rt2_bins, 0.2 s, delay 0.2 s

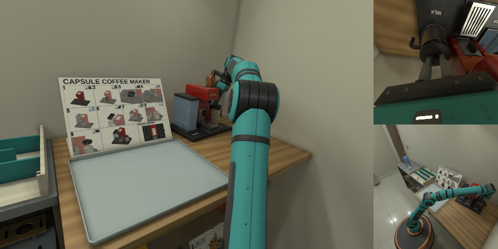R 682 -638 1008, 28 10 -96, -33 95 0, 20. Camera 28 239 1250, 66 -67 -34, -68 -73 9

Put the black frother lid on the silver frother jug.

0 128 128 124 128 128 128 255
